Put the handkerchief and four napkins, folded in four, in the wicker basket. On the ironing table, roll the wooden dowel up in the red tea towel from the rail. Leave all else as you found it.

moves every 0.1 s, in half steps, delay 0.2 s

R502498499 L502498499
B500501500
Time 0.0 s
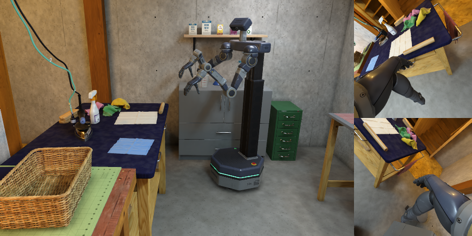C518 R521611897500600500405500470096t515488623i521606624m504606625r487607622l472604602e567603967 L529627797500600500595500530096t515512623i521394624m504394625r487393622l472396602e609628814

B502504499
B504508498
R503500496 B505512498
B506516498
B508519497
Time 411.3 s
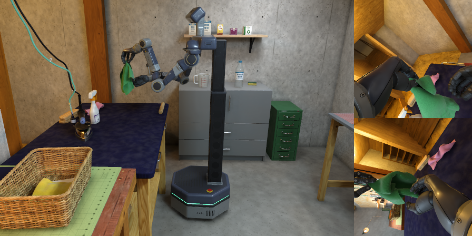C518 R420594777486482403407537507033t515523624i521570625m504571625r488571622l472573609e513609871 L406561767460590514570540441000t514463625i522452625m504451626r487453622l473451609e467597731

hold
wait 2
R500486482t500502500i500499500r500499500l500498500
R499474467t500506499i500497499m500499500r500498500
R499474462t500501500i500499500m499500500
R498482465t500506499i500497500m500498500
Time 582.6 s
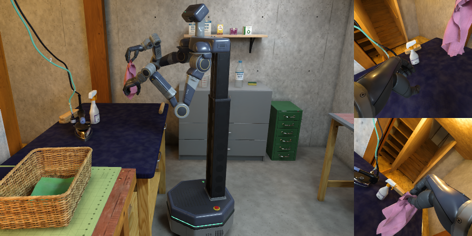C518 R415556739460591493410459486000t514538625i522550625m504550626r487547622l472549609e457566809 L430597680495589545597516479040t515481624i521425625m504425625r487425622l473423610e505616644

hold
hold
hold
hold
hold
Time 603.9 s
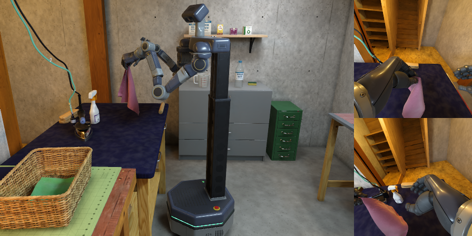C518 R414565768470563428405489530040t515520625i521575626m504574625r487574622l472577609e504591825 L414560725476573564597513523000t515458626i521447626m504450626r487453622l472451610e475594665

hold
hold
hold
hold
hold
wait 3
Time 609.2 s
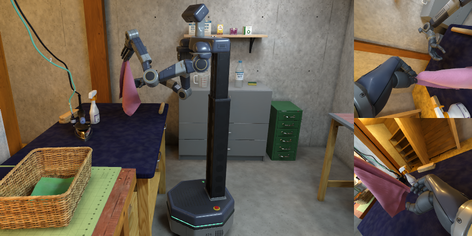C518 R422606764497530405400499503035t515522625i521572625m504572625r487572622l472574609e515622781 L413552727448583520481512403000t514458625i521448626m503449626r487453622l472451610e462570655

hold
hold
hold
hold
hold
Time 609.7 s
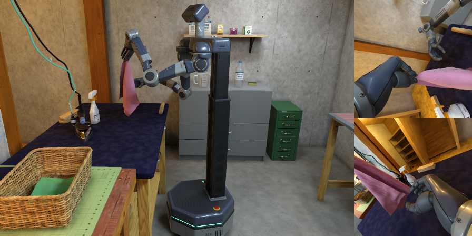C518 R422606764497530405400499503035t515522625i521572625m504572625r487572622l472574609e515622781 L413552727448583520481512403000t514458625i521448626m503449626r487453622l472451610e462570655

hold
hold
hold
hold
hold
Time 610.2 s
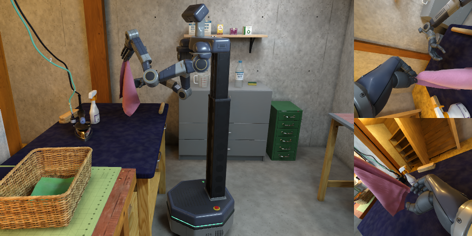C518 R422606764497530405400499503035t515522625i521572625m504572625r487572622l472574609e515622781 L413552727448583520481512403000t514458625i521448626m503449626r487453622l472451610e462570655

hold
hold
hold
hold
hold
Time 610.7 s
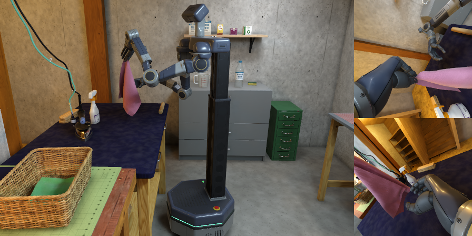C518 R422606764497530405400499503035t515522625i521572625m504572625r487572622l472574609e515622781 L413552727448583520481512403000t514458625i521448626m503449626r487453622l472451610e462570655

hold
hold
hold
hold
hold
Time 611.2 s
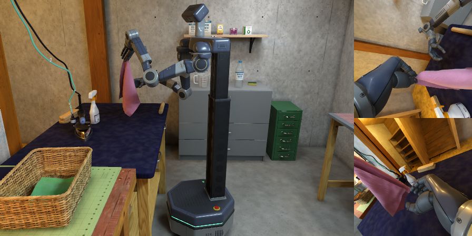C518 R422606764497530405400499503035t515522625i521572625m504572625r487572622l472574609e515622781 L413552727448583520481512403000t514458625i521448626m503449626r487453622l472451610e462570655

hold
hold
hold
hold
hold
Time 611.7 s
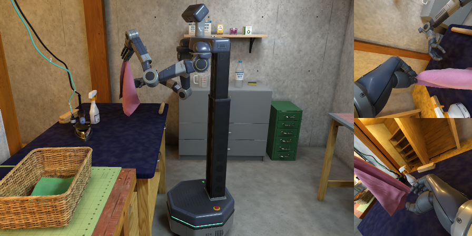C518 R422606764497530405400499503035t515522625i521572625m504572625r487572622l472574609e515622781 L413552727448583520481512403000t514458625i521448626m503449626r487453622l472451610e462570655

hold
hold
hold
hold
hold
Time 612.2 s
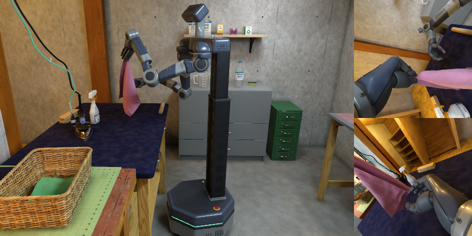C518 R422606764497530405400499503035t515522625i521572625m504572625r487572622l472574609e515622781 L413552727448583520481512403000t514458625i521448626m503449626r487453622l472451610e462570655

hold
hold
hold
hold
hold
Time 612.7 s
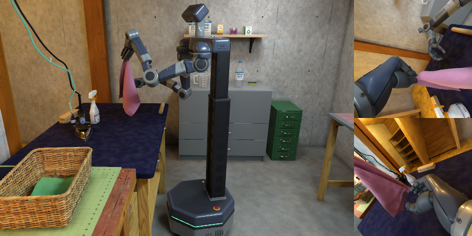C518 R422606764497530405400499503035t515522625i521572625m504572625r487572622l472574609e515622781 L413552727448583520481512403000t514458625i521448626m503449626r487453622l472451610e462570655

R497500495500494500500t500501500i500499500m500499500r500499500l500499500 L504500496500508500500
R489502492499486498500t500504499i500498500l500498500 L504500496500518500500
R487502491499484498500t500502500m500498500r500499500 L505498497500520500500
R485500492498486501500t500505499i500497499m500499500r500499500l500498500 L505498497500518500500
R487500491498486501500t499500500i500499500m500498500r500499500 L505498497500520500500
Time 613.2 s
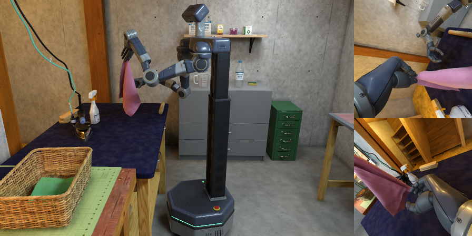C518 R420607763505530405400500495032t515524624i521570625m504571625r487571622l472573609e512620787 L413552726451583525471512405000t514458625i521448626m503449626r487453622l472451610e462569655

R488500490500484500500t500504500i500497500m500499500r500498500 L507498496501520502500
R488500490500484500500t500499500i501500500m500498500l500499500 L506498495500518500500
R487500491498486501500t500503500i500498500l500498500 L504498496500518500500
R487500491498486501500t500499500i501500500 L505498497500520500500
R487500491500484500500t500499500i500501500m500501500r500499500 L505500497500520500500
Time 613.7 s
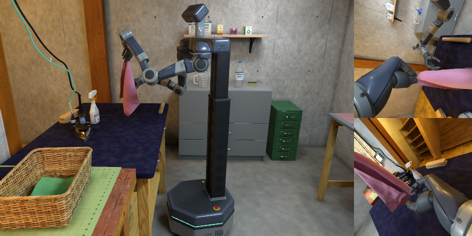C518 R416607761519528406402500480027t515526624i521568625m504568625r487569622l472571609e504616796 L414552726456583534454512412000t513458625i521448626m503449626r487453622l472451610e461567656

R486502489499484498500t500503500i500498500m500499500 L504500496500518500500
R488500488497486499500t500501500i500498500m500498500r500498500l500499500e467478523 L504498496500518500500
R488500490498486501500t500503500m500499500 L505498497500520500500
R489500492500486500500t500499500m500499500 L505498497500518500500
R493498495 L505498497500510500500
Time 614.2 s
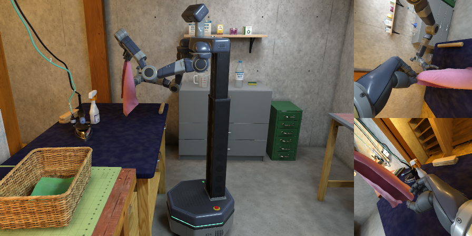C518 R412608759533527410406500465024t515528624i521566625m504567625r487567622l472569609e495610802 L415552726463583542438512422000t513458625i521448626m503449626r487453622l472451610e460564658

hold
hold
hold
hold
hold
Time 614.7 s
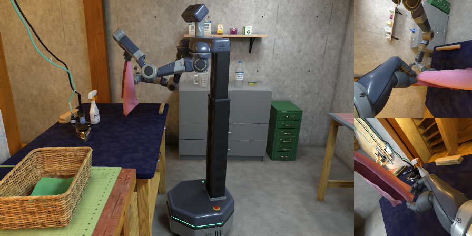C518 R411608758536527411407500462024t515527624i521566625m504567625r487567622l472569609e492609803 L415552726465583543435512425000t513458625i521448626m503449626r487453622l472451610e460563659

L501502497
hold
hold
hold
hold
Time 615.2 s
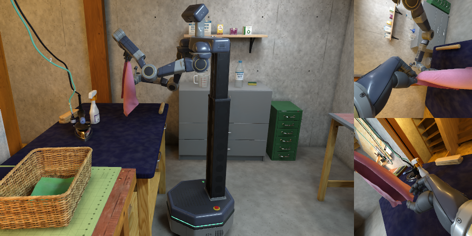C518 R411608758536527411407500462024t515527624i521566625m504567625r487567622l472569609e492609803 L415553726465583543435512425000t513458625i521448626m503449626r487453622l472451610e460563659

hold
L503498496
hold
hold
hold
hold
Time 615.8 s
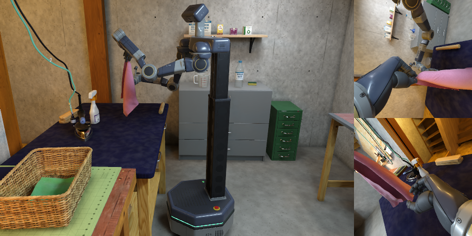C518 R411608758536527411407500462024t515527624i521566625m504567625r487567622l472569609e492609803 L415553726465583543435512425000t513458625i521448626m503449626r487453622l472451610e460563658

hold
hold
hold
hold
hold
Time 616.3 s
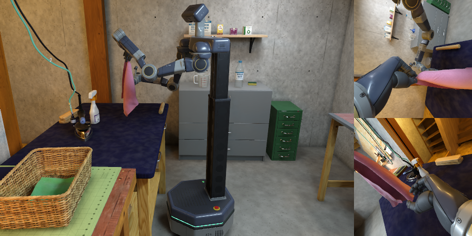C518 R411608758536527411407500462024t515527624i521566625m504567625r487567622l472569609e492609803 L415553726465583543435512425000t513458625i521448626m503449626r487453622l472451610e460563658

hold
R514500484498502501500
R525502470497504499500
R528500466497506499500
R526498467497506499500 L505498497
R523500469497506499500
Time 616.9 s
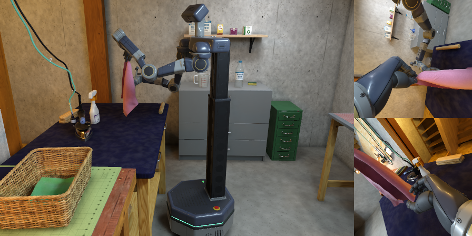C518 R414608755535526410407500464024t515527624i521566625m504567625r487567622l472569609e495611800 L415553726465583543435512425000t513458625i521448626m503449626r487453622l472451610e460563658

R517502471497506499500
R515502472
R514502473
R514500473
R514502473
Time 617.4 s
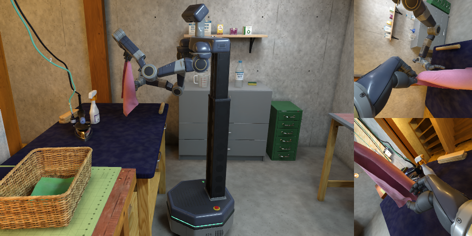C518 R419609746531523408405500468024t515527624i521566625m504567625r487567622l472569609e503617792 L415553726465583543435512425000t513458625i521448626m503449626r487453622l472451610e460563659

R512502474
R511500477
R507500479e505502497
R505502479e504500498
R505500487e501500497
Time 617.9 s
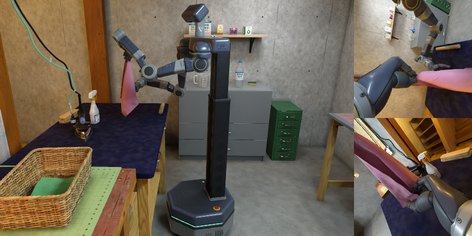C518 R421609740531524408405500468024t515527624i521566625m504567625r487567622l472569609e505619788 L415552726465583543435512425000t513458625i521448626m503449626r487453622l472451610e460563659

Re498500501
hold
hold
hold
hold
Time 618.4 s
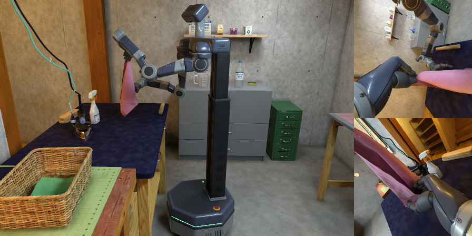C518 R422610738531523408405500468024t515527624i521566625m504567625r487567622l472569609e506619788 L415553726465583543435512425000t513458625i521448626m503449626r487453622l472451610e460563659

hold
hold
hold
hold
hold
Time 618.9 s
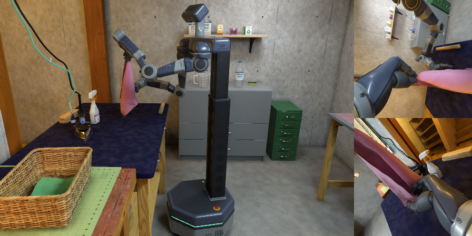C518 R422610738531523408405500468024t515527624i521566625m504567625r487567622l472569609e506619788 L415552726465583543435512425000t513458625i521448626m503449626r487453622l472451610e460563659

hold
hold
hold
hold
hold
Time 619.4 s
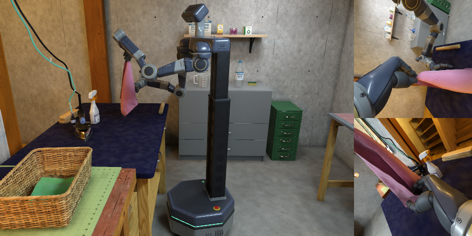C518 R422610738531523408405500468024t515527624i521566625m504567625r487567622l472569609e506619788 L415552726465583543435512425000t513458625i521448626m503449626r487453622l472451610e460563659

hold
hold
hold
hold
Ri500499500m500499500r500498500l500498500
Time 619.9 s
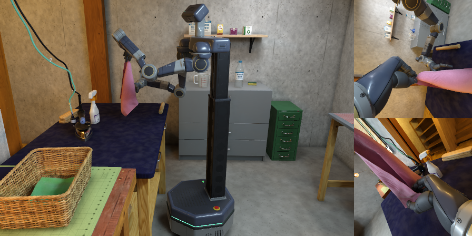C518 R422610738531523408405500468024t515527624i521566625m504567625r487567622l472569609e506619788 L415553726465583543435512425000t513458625i521448626m503449626r487453622l472451610e460563659

Rt500504500i500496500m500496500r500495500l500495500
Ri500496500m500496500r500495500
Ri500495500m500496500r500495500l500495500
Rt500503500i500495500m500495500r500495500l500495500
Rt500503500i500495500r500495500l500495500
Rt500503500i500495500m500495500r500495500l500495500
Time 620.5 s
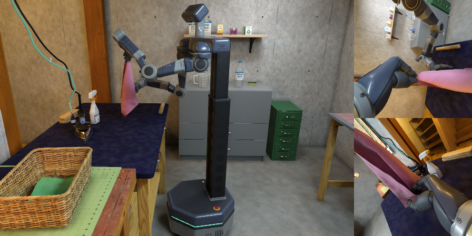C518 R422610738531523408405500468015t515531624i521560625m504562625r487560622l472563609e506619788 L415552726465583543435512425000t513458625i521448626m503449626r487453622l472451610e460563659

Rt500504500i500495500m500495500r500495500l500495500
Ri500495500m500495500r500495500l500495500
Rt500504500i500495500m500495500r500495500l501495500
Rt499504500i500495500m500495500r500494500l501495500
Rt499504500i500494499m500495500r500495500l500495500
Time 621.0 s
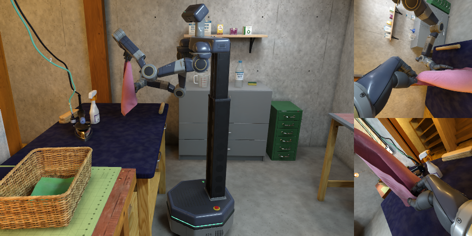C518 R422610738531523408405500468002t516536624i521553626m504554625r487552622l472555609e506619788 L415552726465583543435512425000t513458625i521448626m503449626r487453622l472451610e460563659

Rt500504500m500495500l500496500
Rt500506500m500495500l500497500
Rt500507500
Rt501507498i499495498m500498498
Rt502513495i499492497m500495497
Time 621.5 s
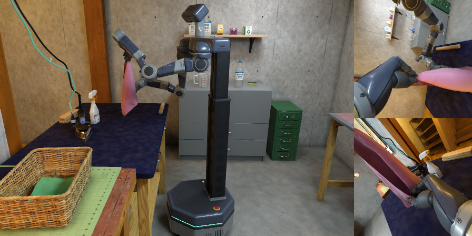C518 R422610738531523408405500468000t514538626i522550626m504549627r487547622l472549609e506619788 L415553726465583543435512425000t513458625i521448626m503449626r487453622l472451610e460563659

Rt502518493i498489496m500493497
Rt502519493m500493497
hold
hold
hold
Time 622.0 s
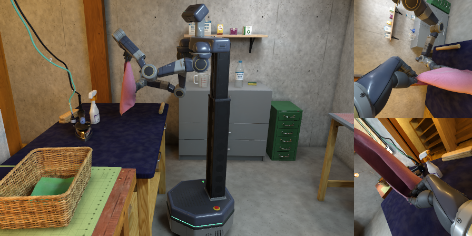C518 R422610738531523408405500468000t513538625i521549625m503548626r487547622l472549609e506619788 L415553726465583543435512425000t513458625i521448626m503449626r487453622l472451610e460563659

hold
hold
hold
hold
hold
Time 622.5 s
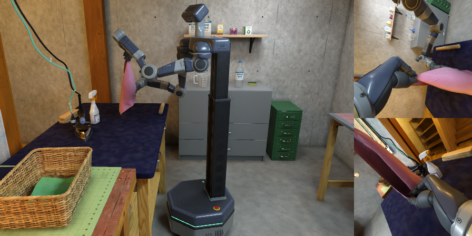C518 R422610738531523408405500468000t513538625i521548625m503548626r487547622l472549609e506619788 L415553726465583543435512425000t513458625i521448626m503449626r487453622l472451610e460563659

hold
hold
hold
hold
hold
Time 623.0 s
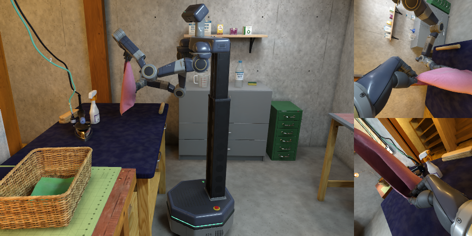C518 R422610738531523408405500468000t513538625i521548625m503548626r487547622l472549609e506619788 L415553726465583543435512425000t513458625i521448626m503449626r487453622l472451610e460563659

hold
hold
hold
hold
hold
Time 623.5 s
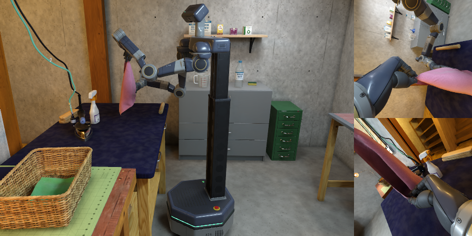C518 R422610738531523408405500468000t513538625i521548625m503548626r487547622l472549609e506619788 L415553726465583543435512425000t513458625i521448626m503449626r487453622l472451610e460563659

hold
hold
hold
hold
hold
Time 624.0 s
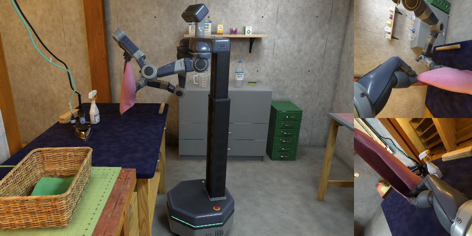C518 R422610738531523408405500468000t513538625i521548625m503548626r487547622l472549609e506619788 L415553726465583543435512425000t513458625i521448626m503449626r487453622l472451610e460563659

hold
hold
hold
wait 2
R504494494504500503500 L506498486502494499500
R505490491507502505500 L509496473504488496500
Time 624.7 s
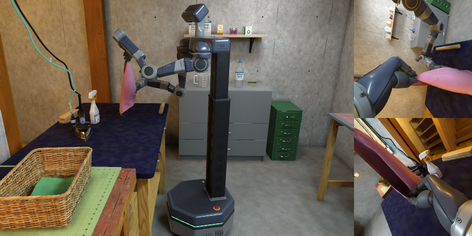C518 R422610738531523408405500468000t513538625i521548625m503548626r487547622l472549609e506619788 L415553726465583543435512425000t513458625i521448626m503449626r487453622l472451610e460563659

R503488487509502505500 L510496466505484493500e506518471
R505488487509500505500 L511496463505482493500
R505486487510500506500 L510496462505480493500
R505486487510502506500 L510498462505478491500
R505484487512502505500 L511498459505476491500
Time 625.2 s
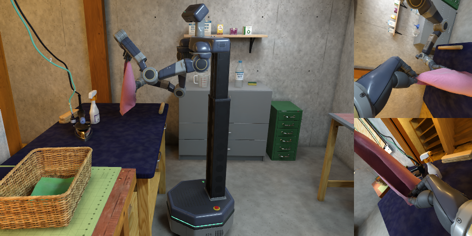C518 R422607735529531409405498469000t513538625i521548625m503548626r487547622l472549609e505619789 L416552718464583542447518417000t513458625i521448626m503449626r487453622l472451610e462569651

R505482484512502507500 L512500456506476490500
R505482482512502507500 L514502455506476490500
R505482482512502507500 L515502453506474490500
R505482484514500506500 L514502451507472488500
R505482482514500506500 L513502454507472488500
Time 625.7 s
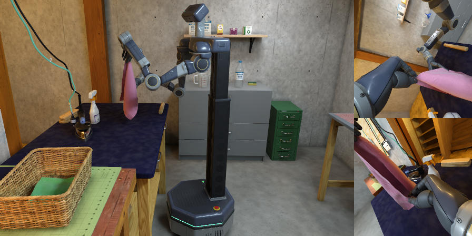C518 R422604731525543413405496471000t513538625i521548625m503548626r487547622l472549609e504618790 L419552707462585537469527409000t514458625i521448626m503449626r487453622l472451610e467577644

R504482480515502508500 L513504454507470488500
R505480482515502508500 L514506451507470488500
R506478481515502508500 L516508450507468488500
R506478481516502510500e476486523 L515508453507468488500
R505480479516502510500 L515510453507468488500
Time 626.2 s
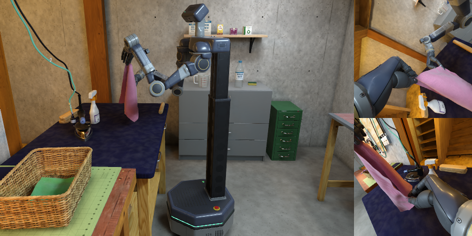C518 R423600727521555419405494471000t513539625i521548625m503548626r487547622l472549609e500616793 L422554694462586533497535406000t514458625i521448626m503450626r487453622l472451610e471583638

R504480480515502508500 L515510453507468488500
R504478480515502508500 L513510454507468488500
R505478479516502510500 L513512454507468488500e527520478
R505480479516502510500 L514514455507468488500
R505480479515502508500 L515514457507468488500
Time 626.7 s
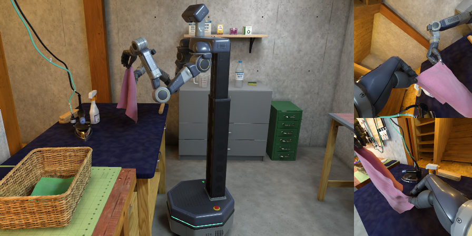C518 R423594722514570430405490471000t513539625i521548625m503548626r487547622l472549609e491611799 L425557680463589528534540415000t514458625i521448626m503450626r487453622l472451610e479592631

R505480479517502507500 L515514457507466488500
R504480480518502509500 L514516460509466487500
R505480482516502510500 L512518461509468487500
R506480481515502508500 L513516463507470488500
R505480479515502508500 L514516464507470488500
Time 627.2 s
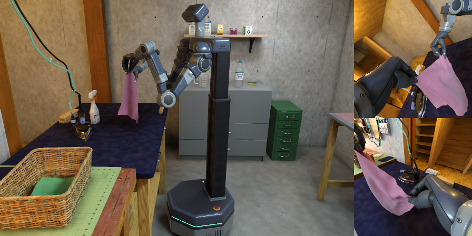C518 R423589717506581442405486471000t513539625i521548625m503548626r487547622l472549609e479603801 L428562668466591524563541434000t514458625i521448626m503450626r487453622l472451610e486597628

R506482481515502508500 L512518465507468488500
R505482482515502508500 L513518467505470488500
R505482482514500506500e455460495 L513518471505472488500
R505482482512500507500e458460492 L511518472505472488500
R504484485512502507500 L509518473505472488500
